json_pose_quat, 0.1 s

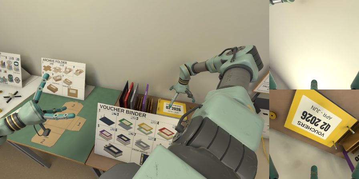R 245 -709 129, 0 -1 -100, 89 45 0, 142, tips 0 -101 134, 86 50 135, -87 50 134. L 541 -147 363, -8 -100 0, 50 -4 -87, 142, tips 0 109 127, 95 -55 129, -96 -55 129. Base. Head -49 40. Camera 81 -67 725, 50 -57 -65, -75 -66 0
{"right": {"position": [0.245, -0.709, 0.129], "rotation": [0.003, 0.525, 0.851, -0.002], "gripper": 0.142, "thumb": [0.000, -0.101, 0.134], "index": [0.086, 0.050, 0.135], "middle": [-0.087, 0.050, 0.134]}, "left": {"position": [0.541, -0.147, 0.363], "rotation": [0.154, 0.210, 0.675, -0.690], "gripper": 0.142, "thumb": [0.000, 0.109, 0.127], "index": [0.095, -0.055, 0.129], "middle": [-0.096, -0.055, 0.129]}, "base": [0.000, 0.000, 0.000], "head": [-0.853, 0.704]}

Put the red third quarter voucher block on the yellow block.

{"right": {"position": [0.246, -0.709, 0.132], "rotation": [0.002, 0.524, 0.852, -0.001], "index": [0.087, 0.051, 0.134], "middle": [-0.088, 0.051, 0.134]}}
